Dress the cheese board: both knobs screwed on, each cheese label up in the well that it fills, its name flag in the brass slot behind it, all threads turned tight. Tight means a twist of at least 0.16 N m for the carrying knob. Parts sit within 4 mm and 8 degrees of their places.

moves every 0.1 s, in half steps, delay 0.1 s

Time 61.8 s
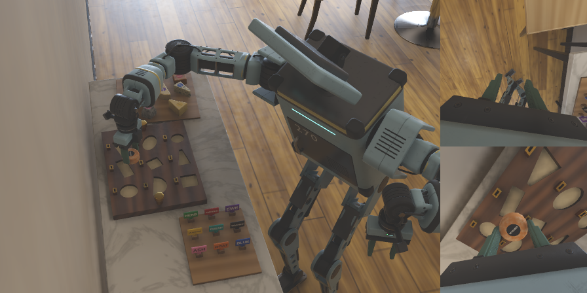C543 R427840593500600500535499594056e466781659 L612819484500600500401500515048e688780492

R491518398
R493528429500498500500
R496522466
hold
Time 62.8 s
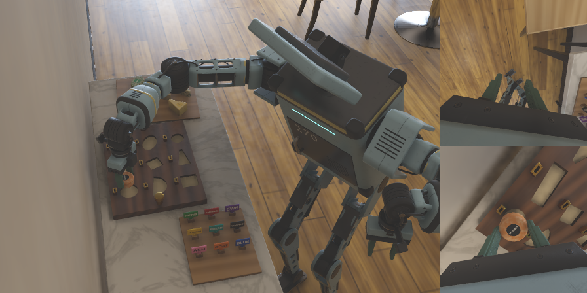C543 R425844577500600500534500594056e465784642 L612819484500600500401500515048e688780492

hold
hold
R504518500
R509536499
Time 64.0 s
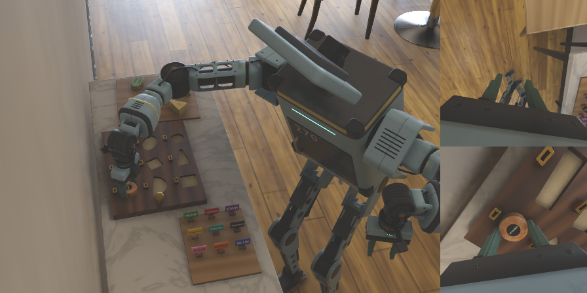C543 R427856577500600500535500594056e465789642 L612819484500600500401500515048e688780492

hold
R500502500500500500511
hold
hold
hold
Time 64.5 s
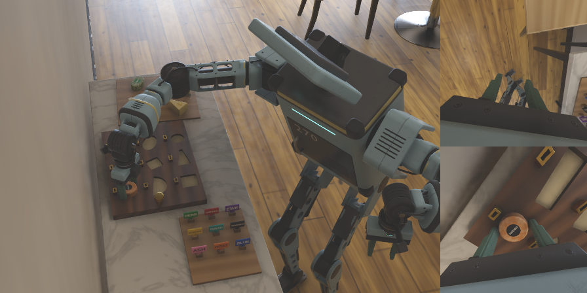C543 R427856577500600500535500594067e465789642 L612819484500600500401500515048e688780492

R500476500e500482500
R500434500
R497420529499494502497
R498448583500486500500
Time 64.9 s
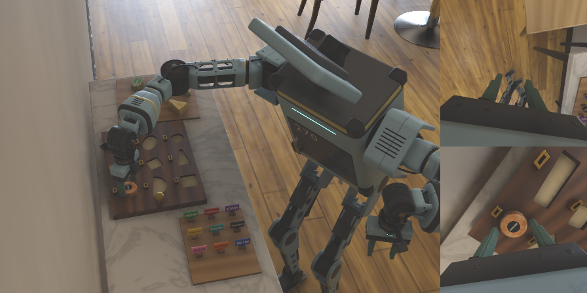C543 R427850577500600500535500594067e465785643 L612819484500600500401500515048e688780492

R493476622501480498496
R493492635501478498500
R494498631500478500497
R495500629500478500500
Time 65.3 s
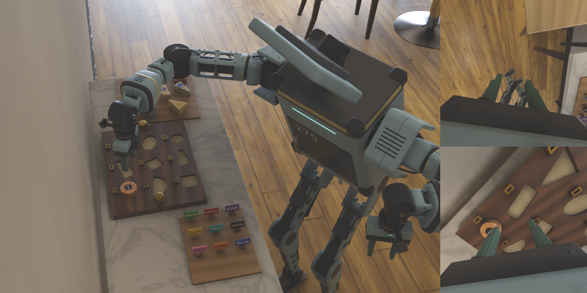C543 R426842599500600500522500598060e467782664 L612819485500600500401500515048e688780492

R497502630501478498497
R496502632501478498500
R494500631501480498497
R494500631501480498500
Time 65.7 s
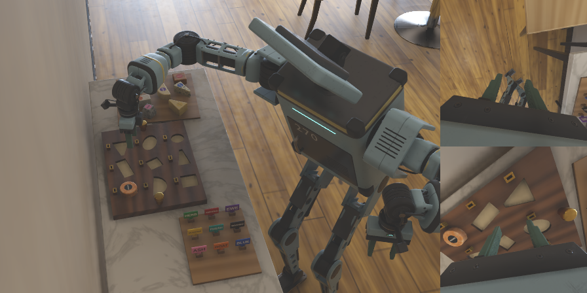C543 R425842627500600500506500600054e474783686 L612819484500600500401500515048e688780492

R494502631500478500500
R494502631500478500500
R495500629500478500500
R495500629501478498500e547506550
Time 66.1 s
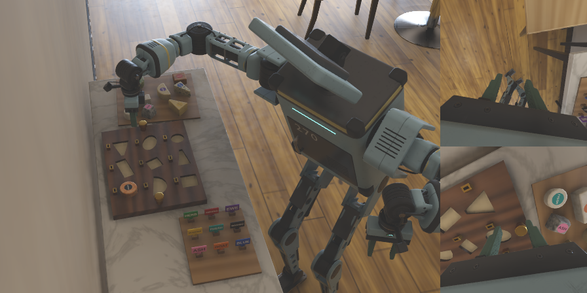C543 R424842658500600499488500599051e488784705 L612819484500600500401500515048e688780492

R495500629501478498497e543508545
R494500631500478500500e539506539
R495502616500480500500e534502528
R497512595502484501500e522504519
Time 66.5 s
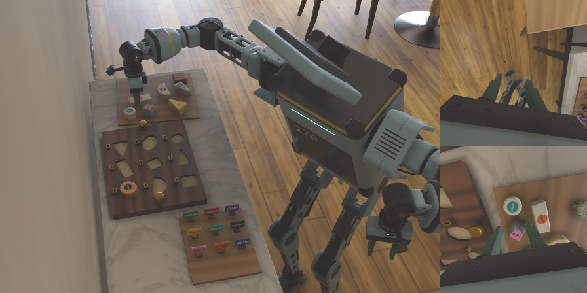C543 R424842683500600499474501597048e495785712 L612819484500600500401500515048e688780492

R498512561502490501500
R498504527
hold
R500500500
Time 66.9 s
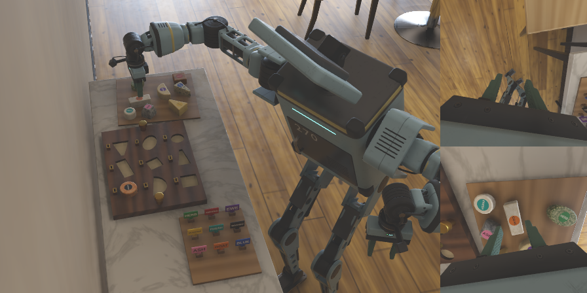C543 R423844697500600499466500594048e498786714 L612819484500600500401500515048e688780492

hold
R500508500
R499520502
R499528502
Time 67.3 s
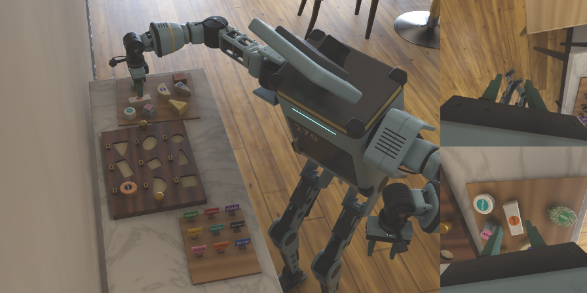C543 R423845697500600500466500594048e498786714 L612819484500600500401500515048e688780492

R500530500
R500532500
R500534500
R500532500
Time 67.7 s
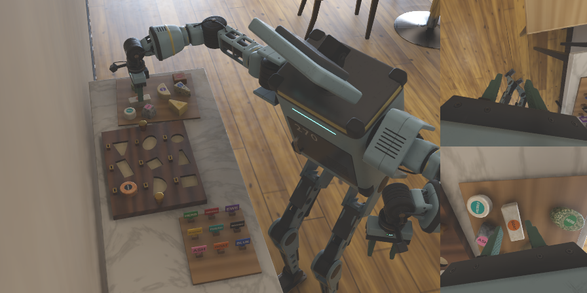C543 R423852698500600500466500594048e497786714 L612819484500600500401500515048e688780492

R500526500
R500518500
hold
hold
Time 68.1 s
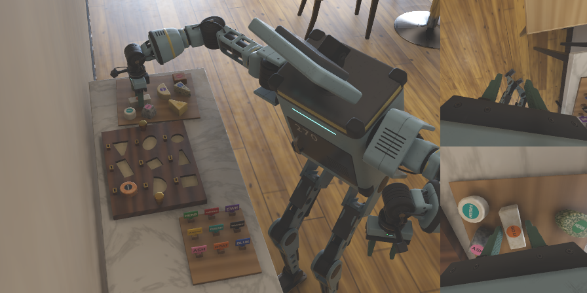C543 R423857697500600500466500594048e497786713 L612819484500600500401500515048e688780492

hold
R500500500500500500477
hold
hold
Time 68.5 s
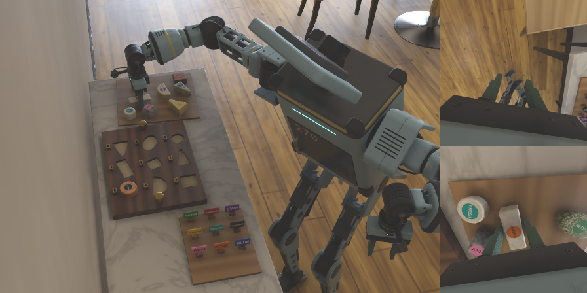C543 R423857697500600500466500594037e497786713 L612819484500600500401500515048e688780492

hold
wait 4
R500458500
R500420494500502500500
R500414461500516500500
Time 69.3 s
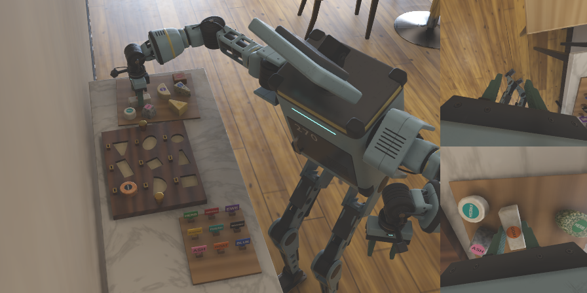C543 R423854697500600500466500594033e497785714 L612819484500600500401500515048e688780492

R499434425500532500500e482500486
R496464395501544498500e469500475
R496488383500550500500e460498465
R496498378500552500500e456496459
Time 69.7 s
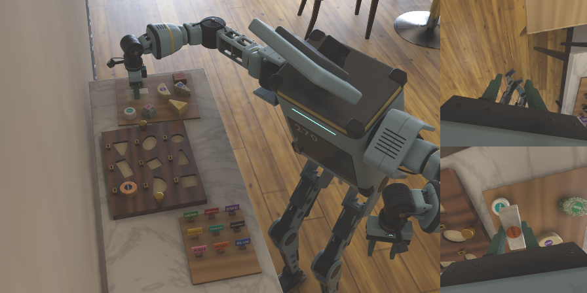C543 R423840684500600500487500599033e495785711 L613819484500600500401500515048e688780492

R498500379500554500500
R499498377500554500500
R499500377500552500500
R498500379500552500500
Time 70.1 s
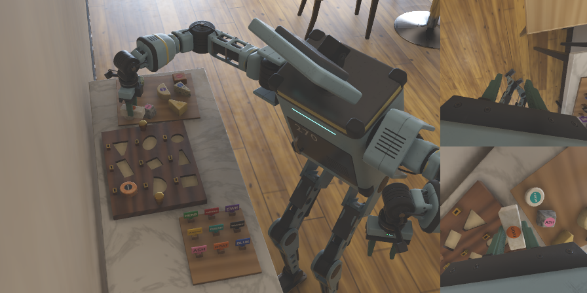C543 R422840654500600500530500595033e482784698 L612819484500600500401500515048e688780492

R498498379499552502500e454492431
R498498379499554502500e455490422
R498498379499554502500e459490418
R498502379500552500500
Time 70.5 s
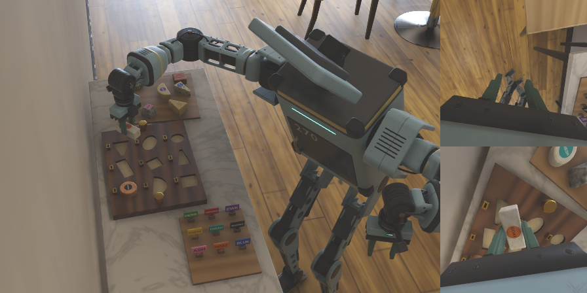C543 R421840631500600500560500580033e474783686 L612819484500600500401500515048e688780492

R498504383498550499500
R499518409497540501500
R498528439499528502500
R498520471
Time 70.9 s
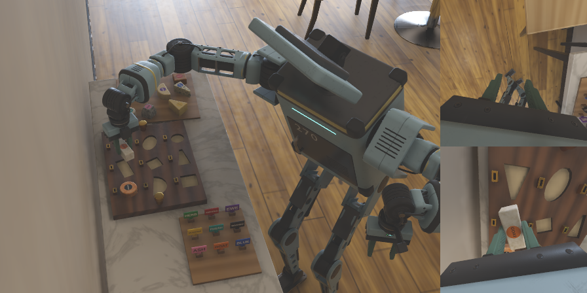C543 R421841608500600500584500554033e468783668 L612819484500600500401500515048e688780492

R499506491500504500500
hold
hold
R499518502
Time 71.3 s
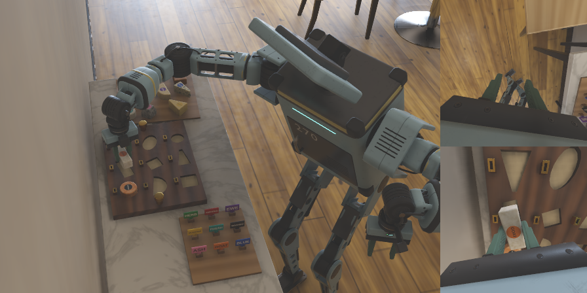C543 R420844604500600500587500548033e467783665 L612819484500600500401500515048e688780492

R499536502
R499540502
R500534500
R500528500
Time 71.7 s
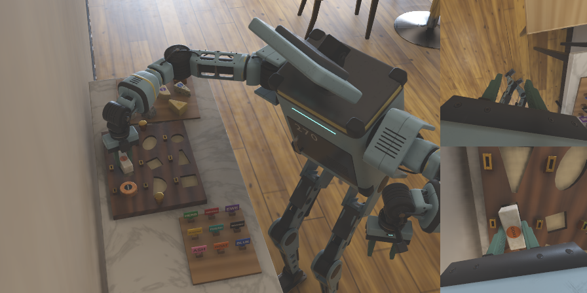C543 R420852604500600500587500548033e467786664 L612819484500600500401500515048e688780492

R500522500
R500516500
R500512500
R502508501
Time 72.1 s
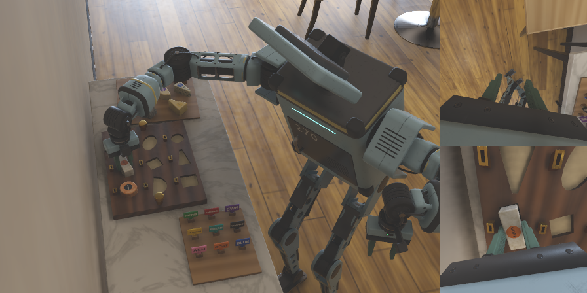C543 R420856604500600500587500549033e467788664 L612819484500600500401500515048e688780492

hold
hold
R502504501500500500511
hold
hold
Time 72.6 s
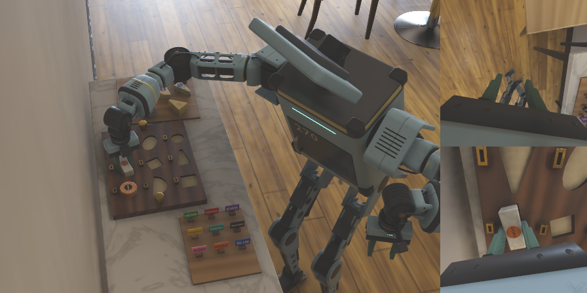C543 R420856604500600500588500548034e467788664 L612819484500600500401500515048e688780492

hold
R500476500
R500432500
R511420528500480500510
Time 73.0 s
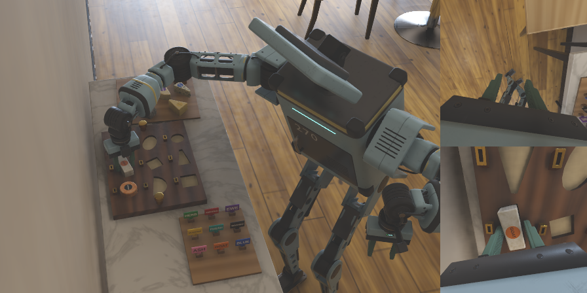C543 R420855604500600500587500548044e467787664 L612819484500600500401500515048e688780492

R534444578500448500500
R549478616503426499514
R554492626501418498500
R555500622501416498509
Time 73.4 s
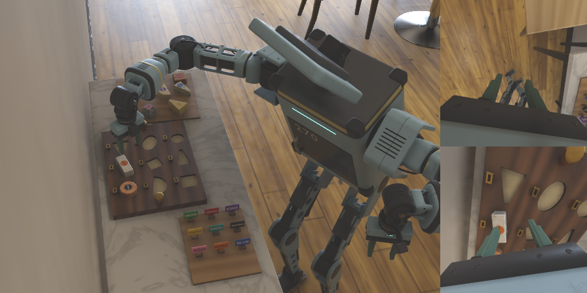C543 R427843618500600500568500574063e472784680 L612819484500600500401500515048e688780492

R555502622501416498500
R555502622501418498508
R555502624501418498500e589508597 Le498500499
R555502622501418498505e593512586
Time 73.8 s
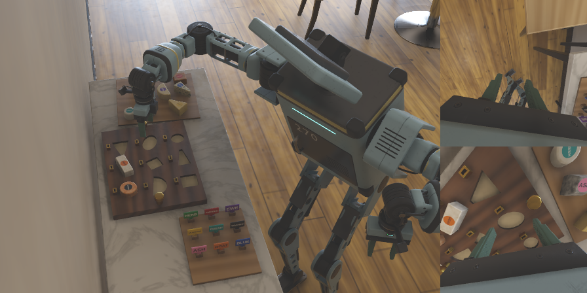C543 R439842644500600500513500599080e487784704 L612819484500600500401500515048e688780492

R556502621501418498500e599514577
R555500622501418498500e606508569
R555500622501418498500e608504559
R551504610501424498500e598504545
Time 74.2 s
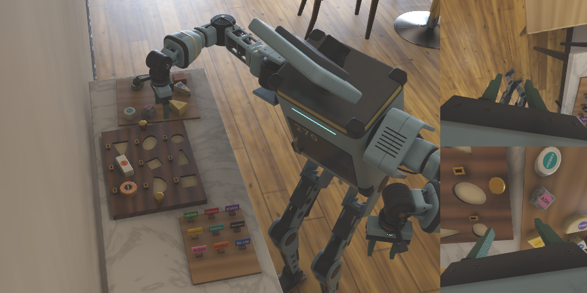C543 R452842673500600500447500585085e514786724 L612819484500600500401500515048e688780492

R540510589500438500500e582500532
R527512558500460500500e550500515
R511504526501482498500e519502505
Re502502501
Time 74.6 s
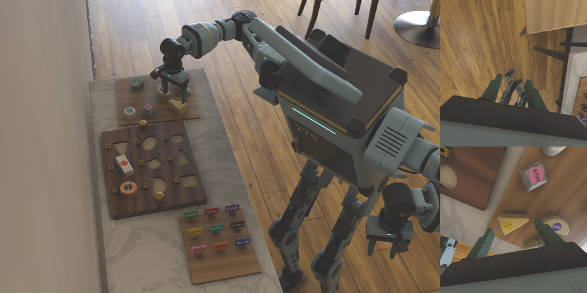C543 R460844689499600499420500560085e526787728 L613819484500600500401500515048e688780492

hold
hold
hold
R500512500
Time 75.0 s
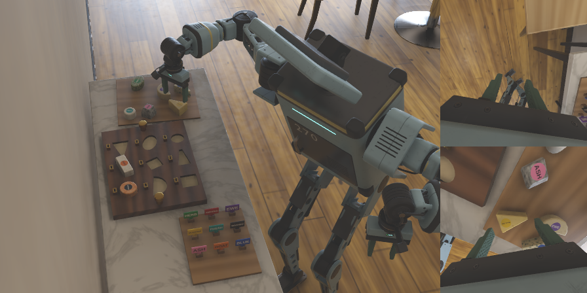C543 R460844690500600500419500558085e526787728 L612819484500600500401500515048e688780492

R500526500
R500532500499498502500
R500532500
R503534499500500500500
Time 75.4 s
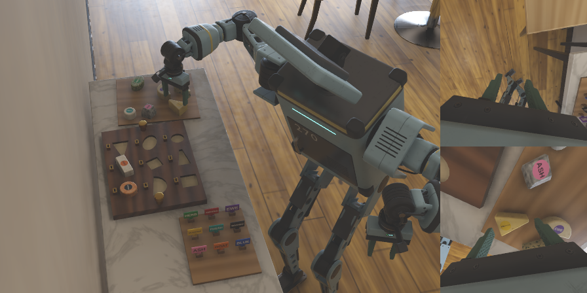C543 R460848690500600500418500558085e526787728 L612819484500600500401500515048e688780492

R500534500e494508498
R498528499
R500522500
hold
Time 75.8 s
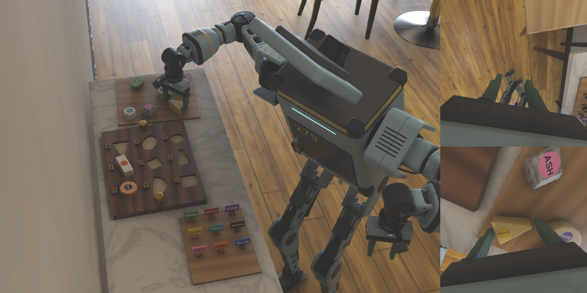C543 R460855689500600500418500558085e526788728 L612819484500600500401500515048e688780492

R500504500
R500500500
R500500500502500501478
hold
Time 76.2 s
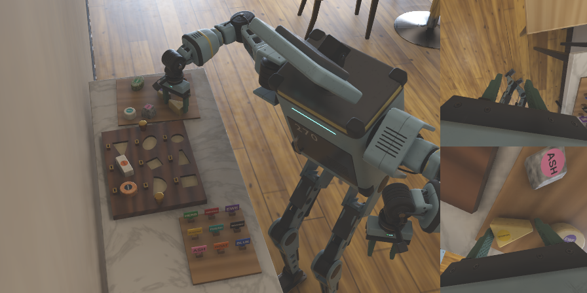C543 R460857689500600500418500558085e525788728 L612819484500600500401500515048e688780492

R500500500500500500500
hold
hold
R500500500500500500492
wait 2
R500456500500500500490
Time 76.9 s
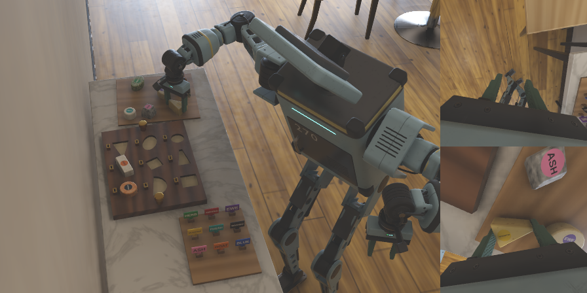C543 R460857689500600500418500558071e525788728 L612819484500600500401500515048e688780492

R498414495500494500500e506492502
R479414470500466500500e473494492
R457440440501434498500e435496479
R444468424501418498500e414496467
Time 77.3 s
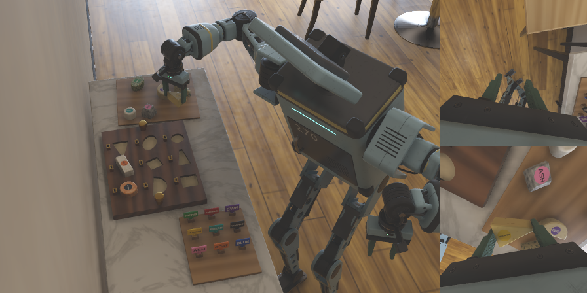C543 R459844687499600500413499549071e524786727 L613819484500600500401500515048e688780492

R440490423501414498500e413496459
R444498424500414500500e417498455
R446498425499414502500
R446498425499414502500
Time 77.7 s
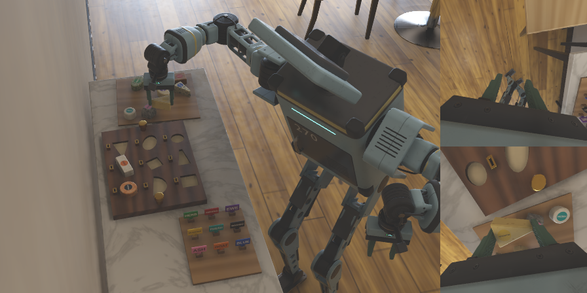C543 R446840671500600500401500489071e506786719 L612819484500600500401500515048e688780492

R444500424500414500500
R444500424500414500500
R444498424500414500500
R446498425500414500500
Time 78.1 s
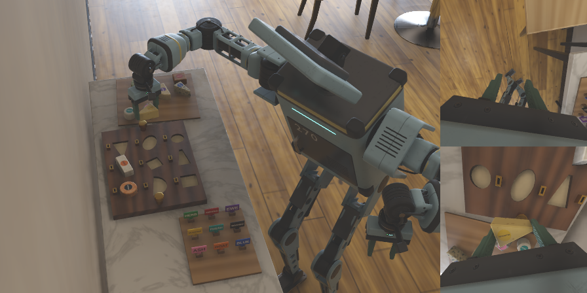C543 R432840653500600500433500426071e487784704 L612819484500600500401500515048e688780492

R446500425500414500500
R446500425500414500500
R447504426500416500500e451492421
R454518437499428502500e461496429
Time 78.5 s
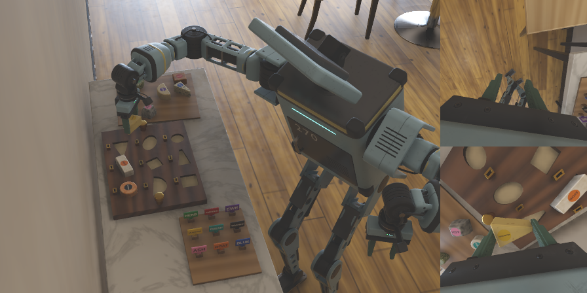C543 R422840639501600500483500402071e478784692 L612819484500600500401500515048e688780492

R464526454501446503500
R482522476501470503500
R494506493499490502500
hold
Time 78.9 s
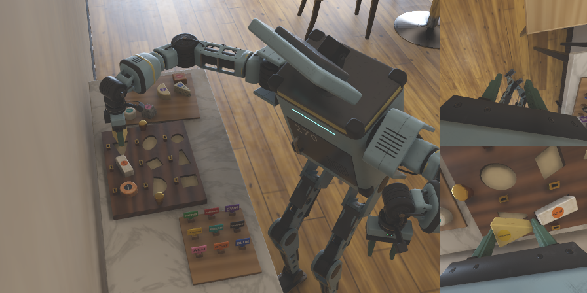C543 R414844629500600501523501403071e471784680 L612819484500600500401500515048e688780492

hold
R500518500
R497534501
R499540502
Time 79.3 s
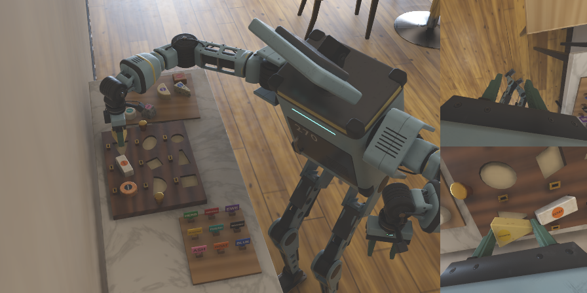C543 R414845629499600500524500403071e471784680 L613819484500600500401500515048e688780492

R499534502
R500528500
R500520500
R500516500
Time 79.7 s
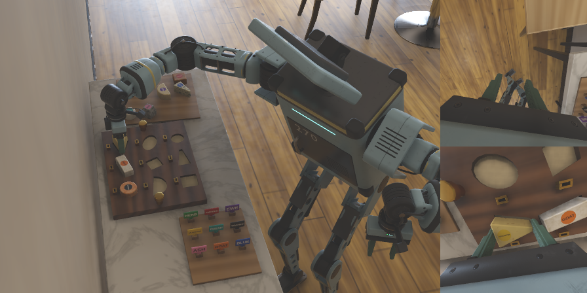C543 R414853629500600500523500403071e471786679 L612819484500600500401500515048e688780492

R500514500
hold
hold
R500504500501500498511
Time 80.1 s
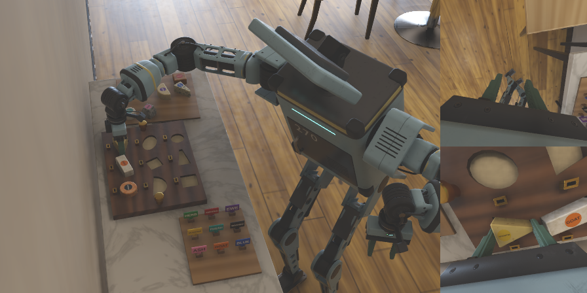C543 R414855629499600500523500403071e471787679 L613819484500600500401500515048e688780492

hold
hold
hold
R502492501
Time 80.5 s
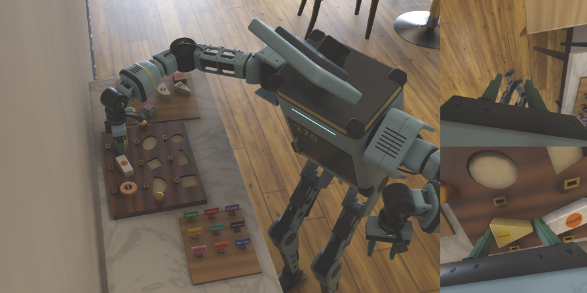C543 R414856629500600500523500403082e471787679 L612819484500600500401500515048e688780492

R500454500
R500420504500508500497
R509430527500542500500
R518462552500578500500
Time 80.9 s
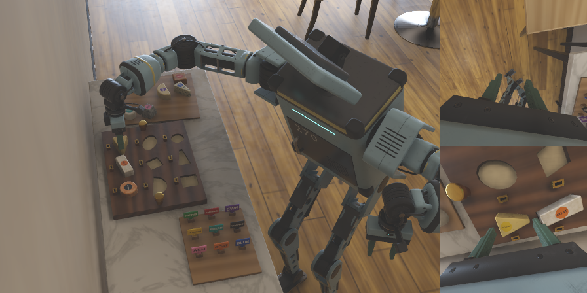C543 R414845630500600500518500402079e471785680 L612819484500600500401500515048e688780492

R521486562500592500500
R521496557500590500495
R519502555500586500500
R519502555500586500497
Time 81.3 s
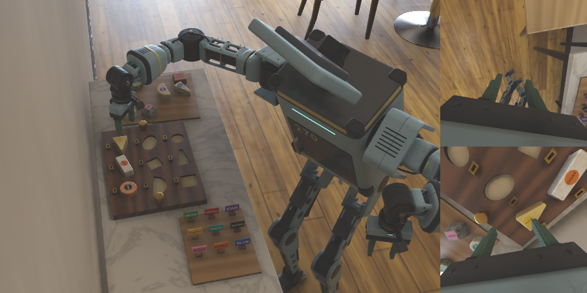C543 R419842642500600500454500411074e477784691 L612819484500600500401500515048e688780492

R521500556500586500500
R521500556500586500500
R521500556500588500500
R519502555500588500495
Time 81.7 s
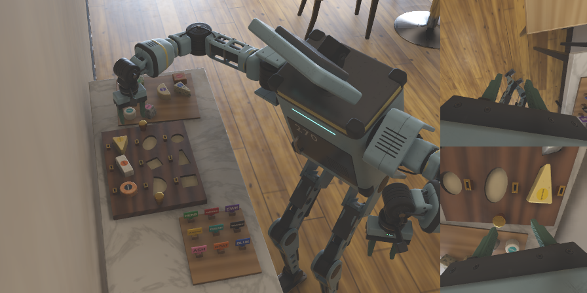C543 R423842654500600500410500456071e483784700 L612819484500600500401500515048e688780492

R519500555500586500500
R519500555500586500500
R521500556500586500500e536504535 Le500498500
R521500556500586500496e536508533
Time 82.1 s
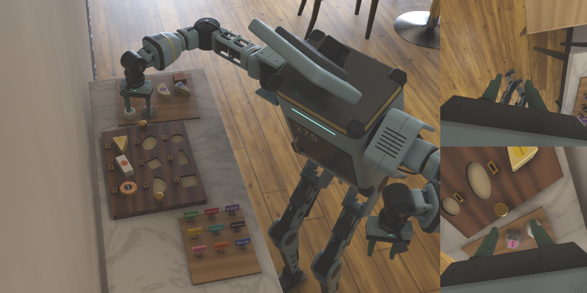C543 R428842666500600500402500519066e491784708 L612819484500600500401500515048e688780492

R519500555500588500500e535506531
R519502557500588500500
R519500555500586500500
R521500556500586500496
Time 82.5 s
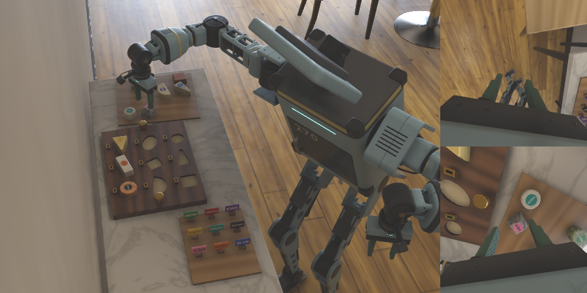C543 R432842678500600500434500575062e498785714 L612819484500600500401500515048e688780492

R521500556500586500500e537506525
R521500557500586500500
R519500555500588500500
R519502555500588500500
